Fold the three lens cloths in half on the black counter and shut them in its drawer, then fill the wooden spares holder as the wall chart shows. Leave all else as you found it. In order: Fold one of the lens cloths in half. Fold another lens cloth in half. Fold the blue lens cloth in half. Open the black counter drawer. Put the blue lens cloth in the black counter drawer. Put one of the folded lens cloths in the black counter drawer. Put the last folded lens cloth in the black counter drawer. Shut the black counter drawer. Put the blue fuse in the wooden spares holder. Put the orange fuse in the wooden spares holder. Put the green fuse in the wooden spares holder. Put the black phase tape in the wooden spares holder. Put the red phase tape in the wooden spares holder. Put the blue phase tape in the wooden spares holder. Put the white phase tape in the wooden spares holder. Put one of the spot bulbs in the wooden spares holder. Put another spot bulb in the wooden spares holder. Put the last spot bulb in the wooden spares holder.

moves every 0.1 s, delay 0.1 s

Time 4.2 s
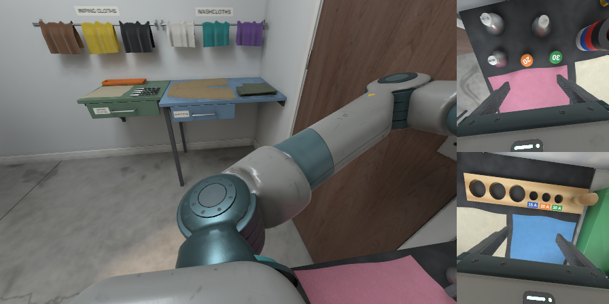C535 R611569142500600500513500401128e556517080 L593584262500600500513500401128e586528345 E582535

E407500
E386500
E368500
E351500
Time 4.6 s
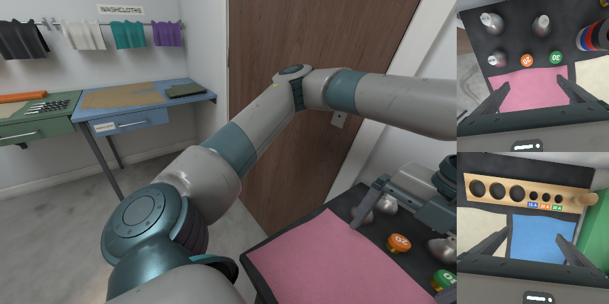C535 R637569193500600500552500414128e611517114 L573584296500600500552500414128e533528369 E559535

E338500
E327500
E320500
E316500
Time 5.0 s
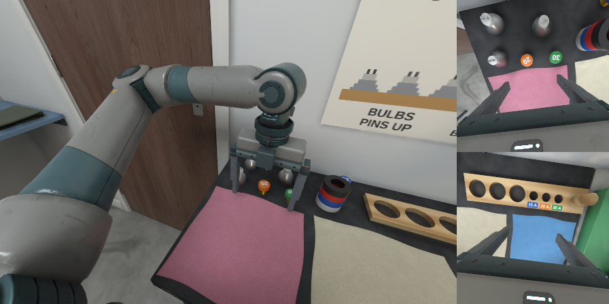C535 R629569290500600500595500469128e660517213 L513584326500600500595500469128e434528356 E518535

E316500
E319500
E325500
E335500
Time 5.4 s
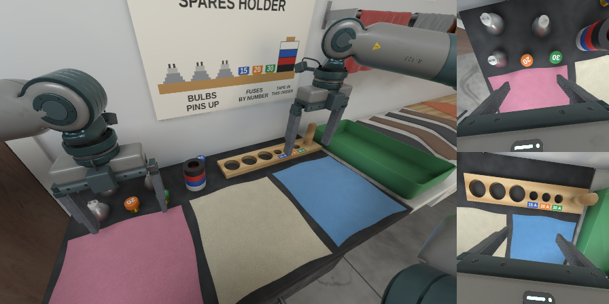C535 R546569363500600500589500546128e624517332 L440584305500600500589500546128e364528270 E472535

E348500
E363500
E381500
E401500
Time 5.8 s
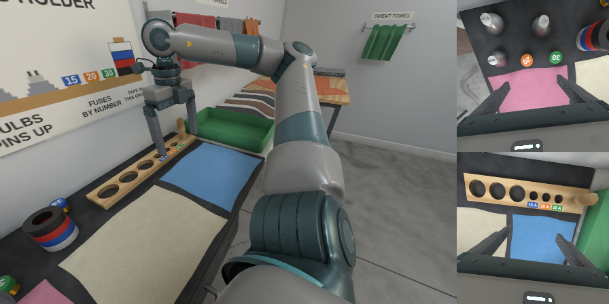C535 R455569363500600500542500591128e535517386 L406584252500600500542500591128e368528177 E435535

E423500
E447500
E470500
hold
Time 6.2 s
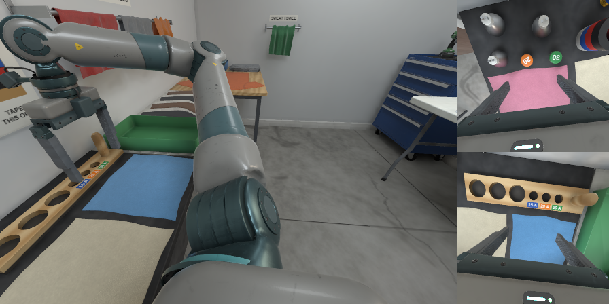C535 R415569341500600500510500599128e483517388 L404584220500600500510500600128e392528137 E416535

hold
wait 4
R501498499
R501495499e499496500 L501496499e500498499
R501488499e499490500 L501489499e500491499
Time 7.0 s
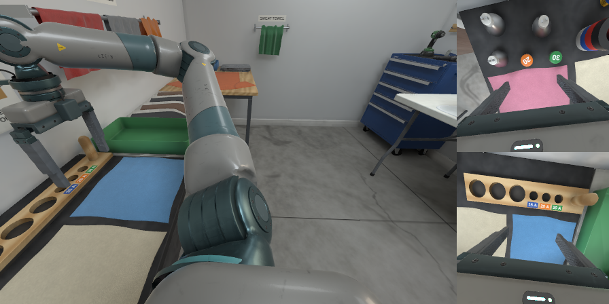C535 R412569338500600500507500600128e479517388 L405584217500600500507500600128e395528134 E414535

R501481499e499482500 L501481499e500483499
R501474499e499476499 L501474499e500477500
R501469499e498473499 L501469499e500474500
R501468499e498472499 L501469499e500473500
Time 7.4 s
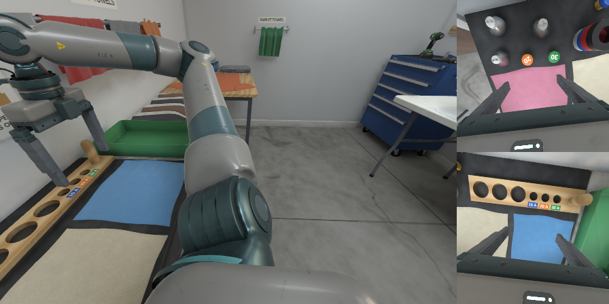C535 R412568338500600500507500600128e479517388 L405584217500600500507500600128e395528134 E414535

R501470499e498472499 L501471499e500473500
R501472499e499473499 L501473499e500475500
R501474499e499475500 L501475499e500477500
R501474499e498475500 L501474499e500477500
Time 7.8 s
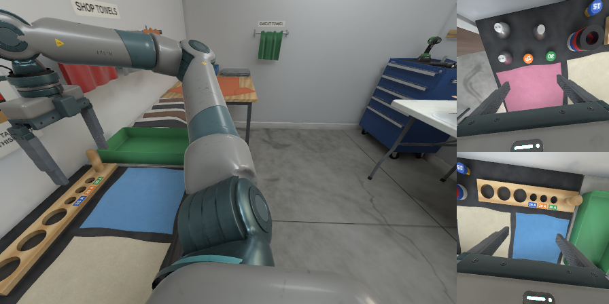C535 R412567338500600500507500600128e479517388 L405583217500600500507500600128e395527134 E414535

R501474499e498475500 L500474499e499476500
R501474499e498473500 L500474499e499475500
R501472499e499472500 L501472499e500474500
R501472499e499472499 L501473499e500474500
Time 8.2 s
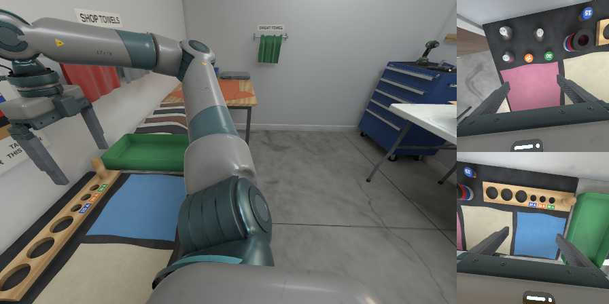C535 R412567338500600500507500600128e479517388 L405583217500600500507500600128e395527134 E414535

R501473499e498474499 L501474499e500476500
R501475499e498475500 L501475499e500477500
R501477499e498476500 L501477499e499478500
R501481499e499478501 L501482499e499481500
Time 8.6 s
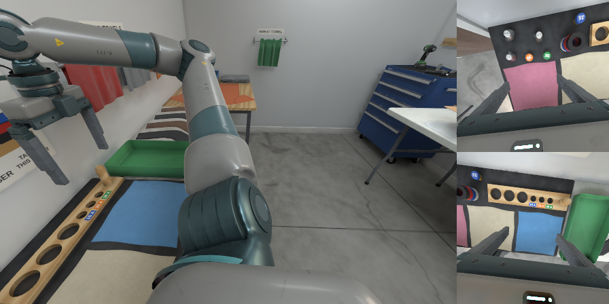C535 R412567338500600500507500600128e479517388 L405582217500600500507500600128e395527134 E414535

Re499485500 L501489499
hold
hold
hold
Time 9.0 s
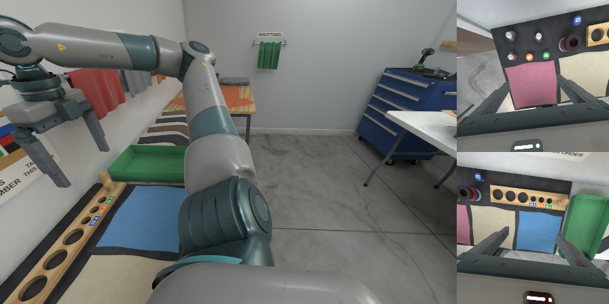C535 R412569338500600500507500600128e479517388 L405584217500600500507500600128e395528134 E414535

hold
hold
hold
B496497500
B489492500
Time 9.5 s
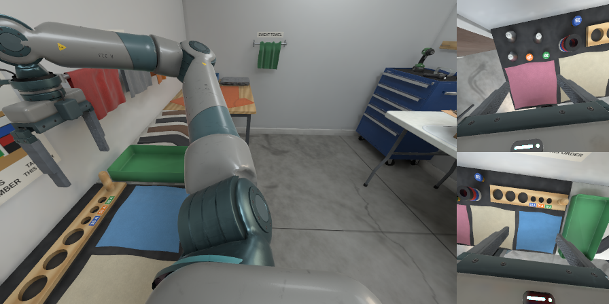C535 R412569338500600500507500600128e479517388 L405584217500600500507500600128e395528134 E414535

R503498500 B479485500
B470479500
B462474501
B456469501
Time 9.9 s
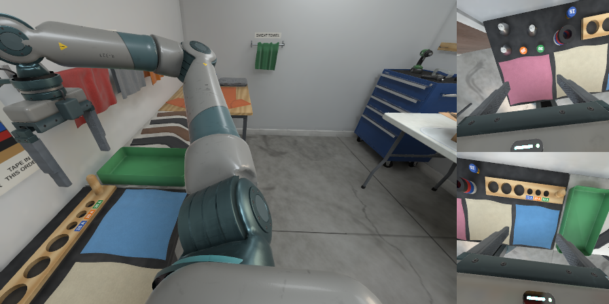C535 R413569338500600500507500600128e478517387 L405584217500600500507500600128e394528133 E414535

B451465500
B448463500
B447463501
B447463501
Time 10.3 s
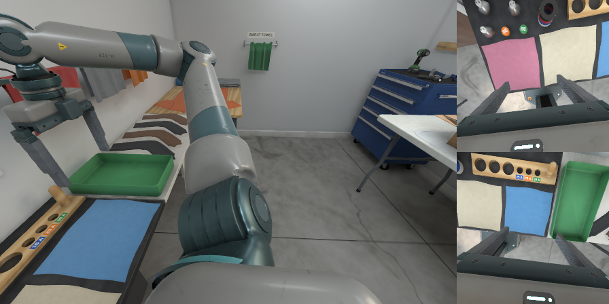C535 R412569338500600500507500600128e476517386 L405584217500600500507500600128e392528132 E414535

B449464500
B453466500
B458470500
B464475500
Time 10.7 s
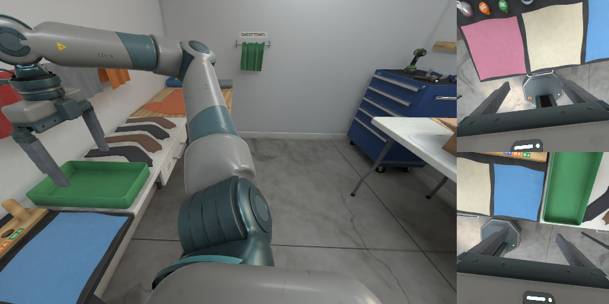C535 R412569338500600500507500600128e476517386 L405584217500600500507500600128e392528132 E414535

B473481500
B482487501
B491494500
hold
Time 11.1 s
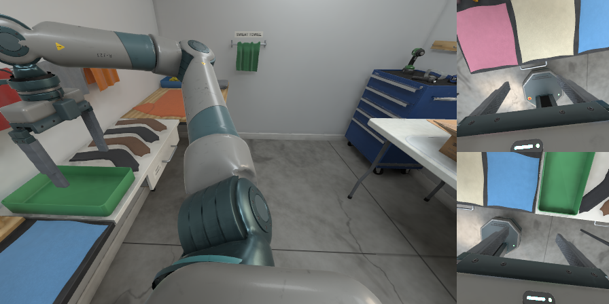C535 R411569338500600500507500600128e477517387 L404584217500600500507500600128e394528132 E414535

hold
hold
hold
hold
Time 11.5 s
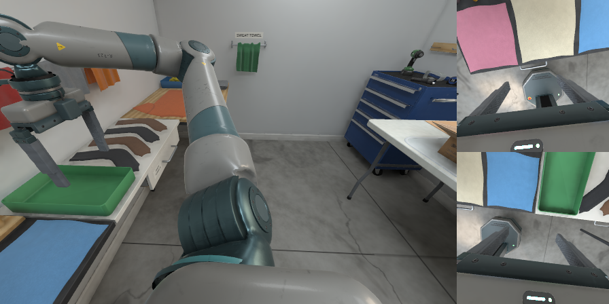C535 R412569338500600500507500600128e479517388 L405584217500600500507500600128e396528134 E414535

E509500
R500499498 L500500498 E530502
E559505
E590507
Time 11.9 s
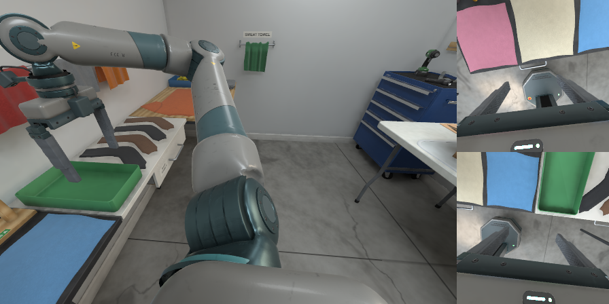C535 R419569344500600500514500599128e490517389 L404584224500600500514500599128e389528141 E418535

E618510
E640511
E654513
E659513
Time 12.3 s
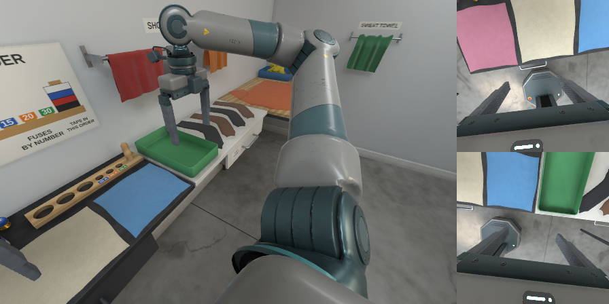C538 R486568370500600500561500579128e569516375 L413583272500600500561500580128e360527208 E447538

E655513
E641511
E619510
E591507
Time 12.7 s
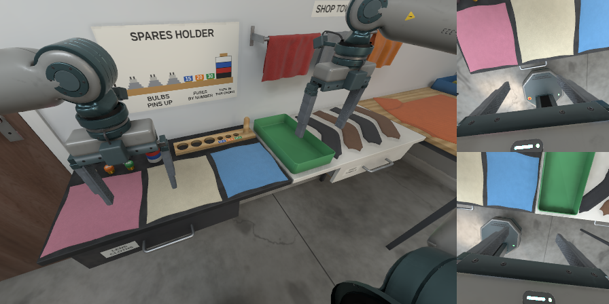C541 R575567351500600500597500526128e643515304 L458582318500600500597500526128e376526300 E485541

E558505
hold
hold
hold
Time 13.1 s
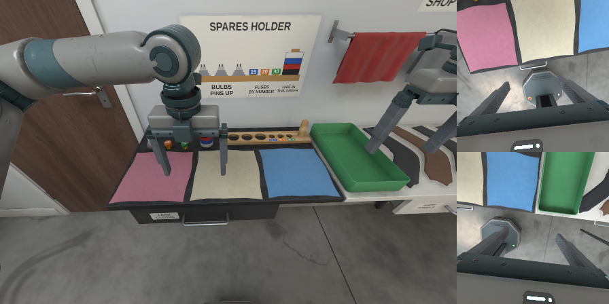C542 R603566329500600500600500500128e657515265 L481582327500600500600500500128e397526330 E500542

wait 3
R498499499500501500460 L499499499500501500460
R495499500500502500460 L499499500500502500460
R491499501500504500460 L499499502500504500460
R487499503500506500500 L498500503500506500462
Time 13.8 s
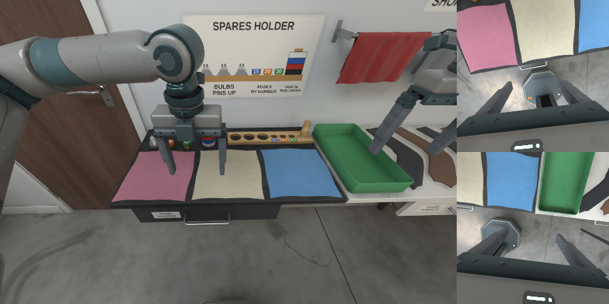C542 R603566328500600500600500499128e657514265 L482582327500600500600500499098e398526331 E500542

R483499505500508500500 L497500505500508500500
R479500506500510500460 L497500507500511500500
R474501507500513500472 L497500509500513500500
R470503509500516500500e483480520 L497501510500516500500
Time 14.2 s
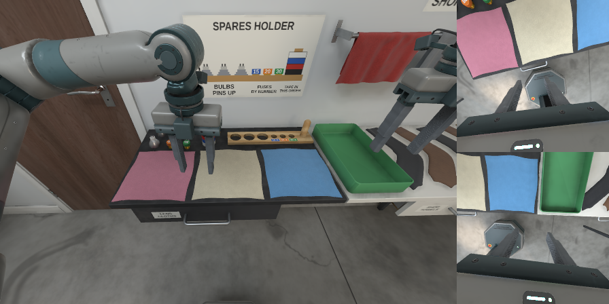C542 R598566330500600500599500490073e655511268 L481582329500600499599500490060e398527331 E500542

R467505511501518500500 L497503511501517499500
R465506512501519500500 L497503512501519499500
R464507512501519500500 L496504513500519500500
R465509512500519500500e476482526 L497504513500520500500
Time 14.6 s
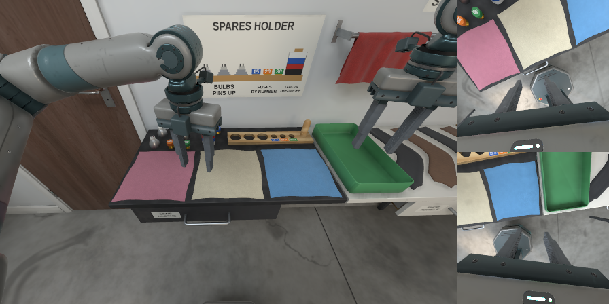C542 R588568334500600500595500470060e649505275 L481583333500600500596500471060e397530331 E500542

R466511512500520501500e476483525 L497506513500520500500
R466512512500520501500e476486526 L497506513501520500500
R467513512501520501500e479496529 L497507514501520500500
R467514513501520500500e479501531 L497507514501520500500
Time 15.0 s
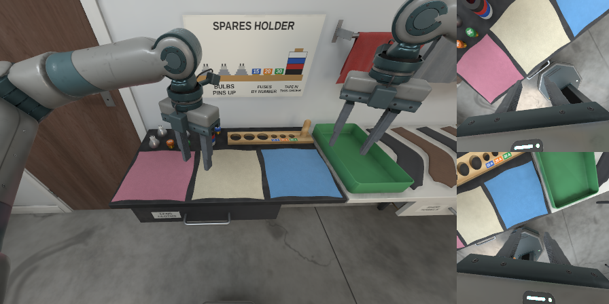C542 R577572338500600499586499449060e641498283 L480585337500600499586500449060e397534332 E500542

R468516513501520500500e478501530 L498508514500520500500e499504501
R469517513500519500500e475497529 L498509514500519500500e498497498
R469518513500519501500e474495527 L498510513500519500500e498497499
R470518513501519501500 L498510513501519500500
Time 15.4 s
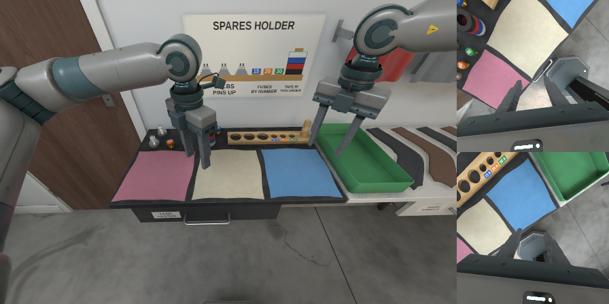C542 R566577343501600500571499430060e633497293 L480588343500600499572500430060e397535332 E500542

R470519513501520501500 L498511513501520500500
R471520513501520500500 L498512514501520500500
R472522513500520500500 L498512514500520500500
R472522514500520500500 L498513514500520499500
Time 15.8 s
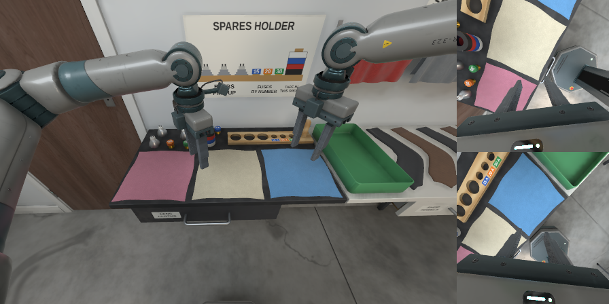C542 R556584348500600500553500415060e624496302 L479592348500600500553500415060e397537332 E500542

R472523514501520501500 L499513514500520499500
R473523514501519500500 L499514514501520500500
R474524513501519500500e475513526 L499515514501519500500
R474524514501519500500e476517526 L499515514501519500500
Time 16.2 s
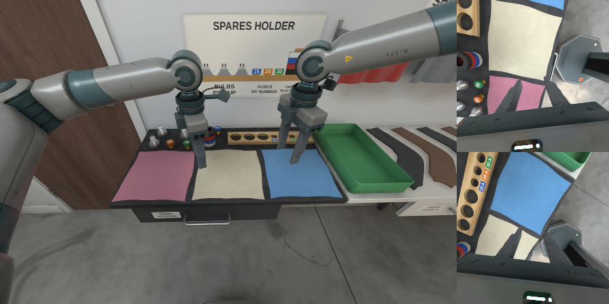C542 R547593353500600500532499405060e614497310 L479596353500600499532499405060e397541333 E500542

R475525514500520501500 L499516514500519500500
R475525514500519501500 L499517514500519500500
R476527514501515501500 L500520514500515500500
R476529514501509500500 L500523514501510500500
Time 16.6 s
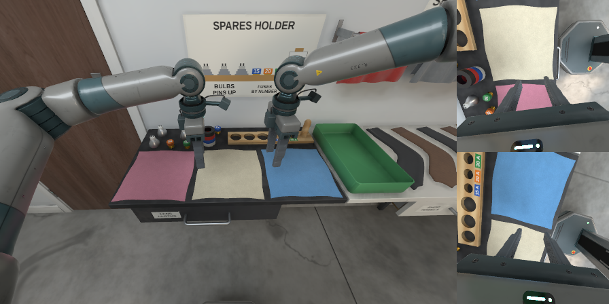C542 R538601358500600499509499400060e606501318 L478602358500600499509499400060e398545333 E500542

R478532513 L500529514
R480534513 L499533513
R483533512e478521519 L499534512e502518502
R486531510e480520516 L500531510
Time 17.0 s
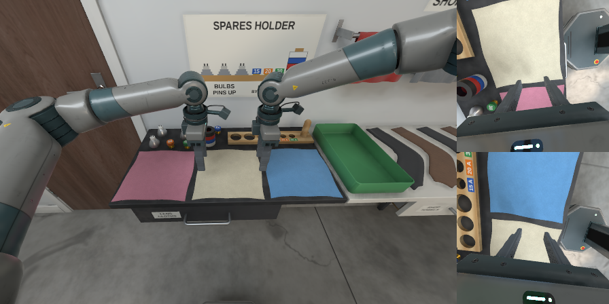C542 R530612363500600499501499400060e597507326 L478612363500600499500499400060e399551334 E500542

R489525508 L500526508
R491520506 L501521506
R493514505 L500515504
R495509503 L500510502
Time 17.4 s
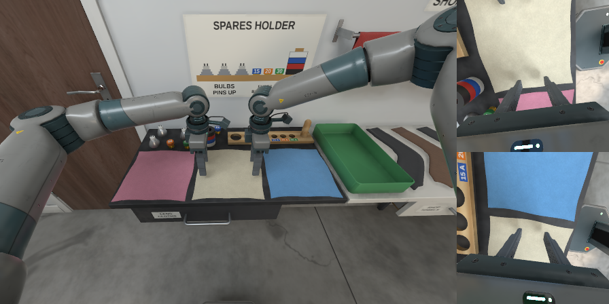C542 R526622366500600499501499400060e592513330 L478621366500600500501500400060e400556334 E500542

hold
hold
hold
hold
hold
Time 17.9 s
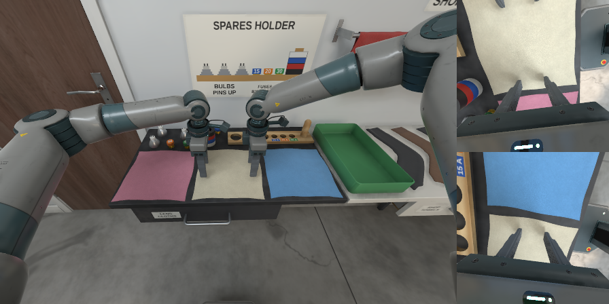C542 R525624367500600500501500400060e590515331 L478624367500600500501500400060e400558334 E500542

R501499498
R501498498 L500498499
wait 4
R500500499500501500500 L501500499
R500502499 L501501499
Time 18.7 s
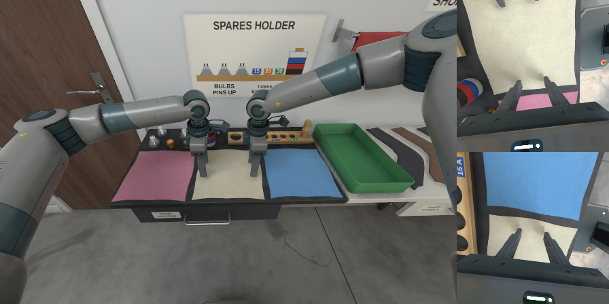C542 R525624367500600500501500400060e590515331 L478624367500600500501500400060e400558334 E500542

R500503499 L501503499
R500503500 L500503499
R500503500 L500503499
R500503500 L500502499
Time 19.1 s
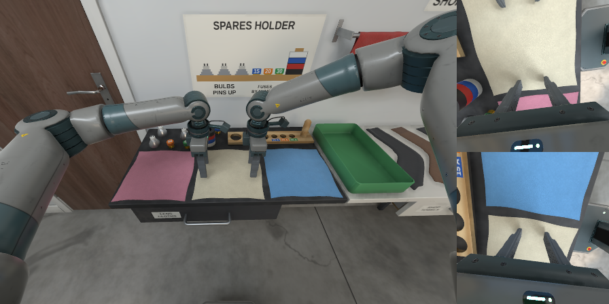C542 R525625367500600500500500400060e590515331 L478625367500600500501500400060e400558334 E500542

L500503499
R500502500 L500503500
R500503500 L500503500
R501503500e503510503 L500503500
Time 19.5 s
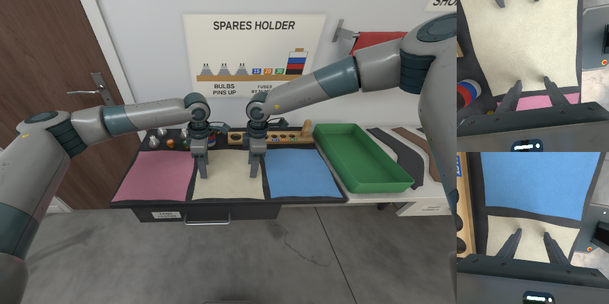C542 R525626367500600500500500400060e590516332 L478626367500600500501500400060e400559334 E500542

R501503499e506514503 L501503499
R501503499e507515503 L501503499
R500503499 L501502499
R500502500 L500502499
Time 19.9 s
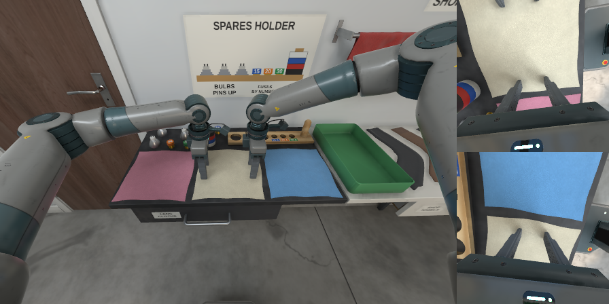C542 R525628367500600500500500400060e591519332 L479628367500600500501500400060e401560334 E500542

R499503500 L500502499500500499500
R500503499 L500503499
R500499499 L500499499500500500500
hold
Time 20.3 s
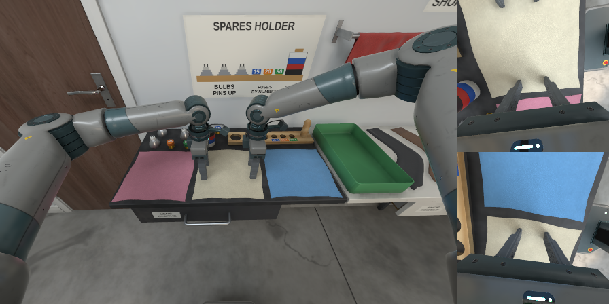C542 R525628368500600500500500400060e592521333 L479628367500600500501500400060e400560334 E500542

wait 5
R499500499 L500500499
R499501499 L500501499
R500502499
L500502499
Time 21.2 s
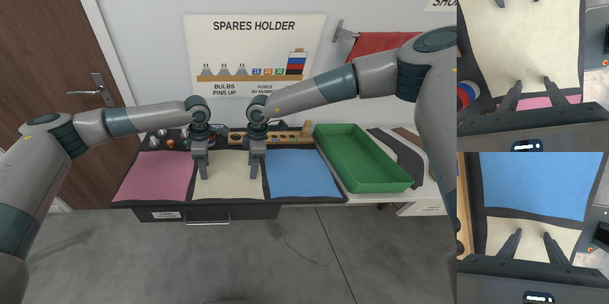C542 R525628368500600500500500400060e592520333 L479628367500600500501500400060e400560334 E500542

hold
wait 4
R499502499500500501495 L500502499500500500495
hold
L500502499500500500495
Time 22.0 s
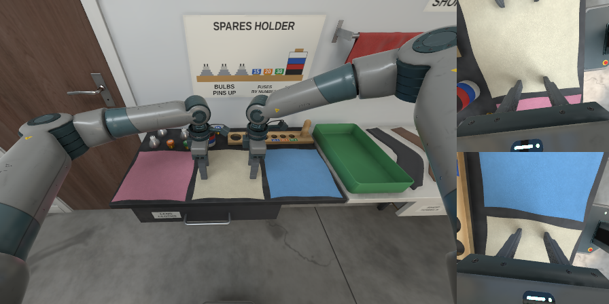C542 R525628368500600500500500400060e592521333 L479628367500600500501500400056e401560334 E500542

R500502499500500500495
L499502500500500499495
R500502499500500500495
L499502499500500500495
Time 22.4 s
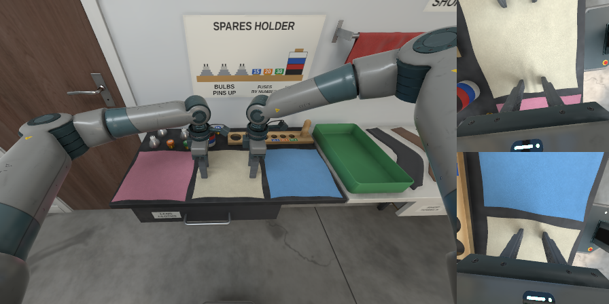C542 R525628368500600500500500400051e592521333 L479628367500600500501500400047e400560334 E500542

R500502499500500500495
L500502499500500500495
R500503499500500500495
L500502499500500500495
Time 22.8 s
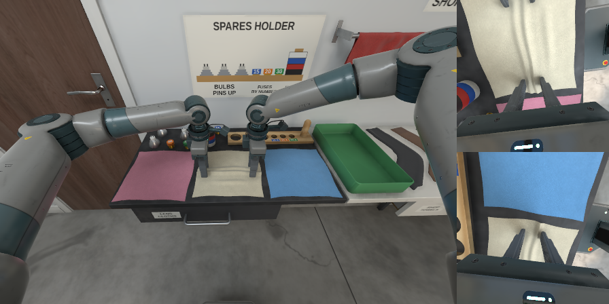C542 R525628368500600500500500400042e592521333 L479628367500600500501500400038e400560334 E500542

R500502499500500500495
L500502499500500500495
R500502499500500500495
L500502499500500500495
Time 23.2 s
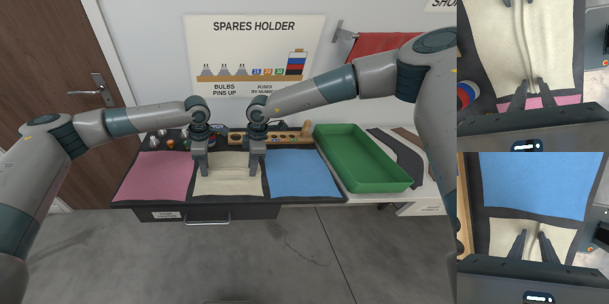C542 R525628368500600500500500400034e592521333 L479628367500600500501500400030e400561334 E500542

R500502499500500500495
L500502499500500500495
R501503499500500500495
L500502499500500500495
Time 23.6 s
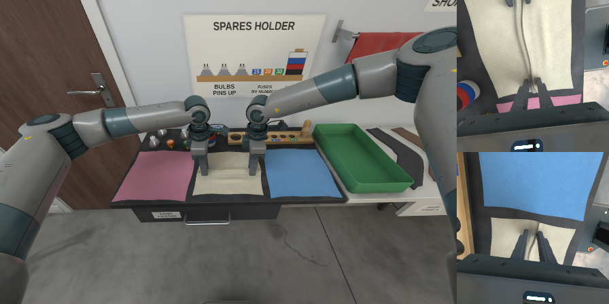C542 R525628368500600500500500400025e592521333 L479628367500600500501500400021e400561334 E500542

R501502499500500500495
L500503500500500500495
R501502500500500500495
L500502500500500500496
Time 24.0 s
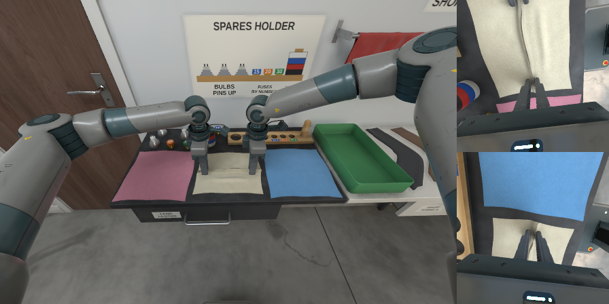C542 R525628368500600500500500400016e592521333 L479628367500600500501500400012e400561334 E500542

R500503500500500500496
L500502499500500500497
R500502499500500500497
hold
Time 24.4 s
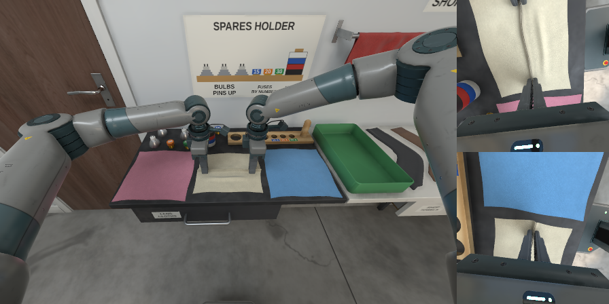C542 R525628368500600500500500400007e592521333 L479628368500600500501500400003e400561334 E500542

hold
L500502499499500500497
hold
R501503499
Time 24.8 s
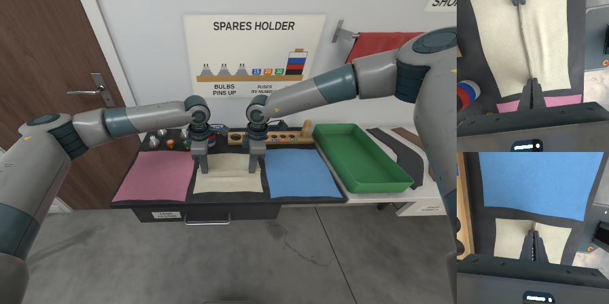C542 R525628368500600500500500400003e592521333 L479628368500600500501500400003e400561334 E500542

L500503499500500500504
R501502499
L500502499
hold
hold
R501503499
hold
hold
R501502499
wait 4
R501500499 L500500499
R501497499 L500497499
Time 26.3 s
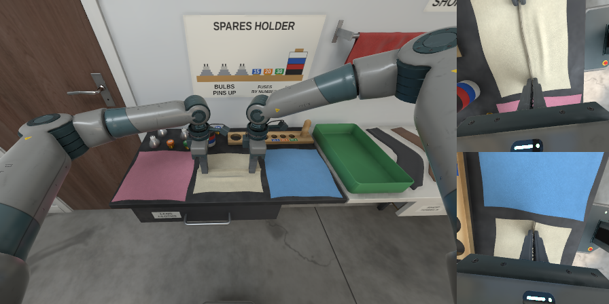C542 R525628368500600500500500400003e592521333 L479628368500600500501500400003e400561334 E500542

R501490499 L500490499
R501482500 L500482499
R501476500 L500476499
R501474500 L500474500
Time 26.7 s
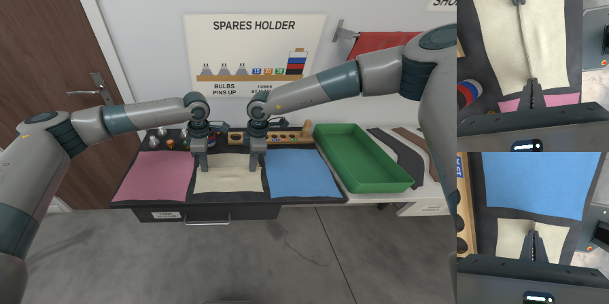C542 R525625368500600500500500400003e593519332 L479624367501600500501500400003e400559334 E500542

R500474502 L500474501
R500475502500500499500 L500475503
R500476504 L500476504
R501476506 L500477506
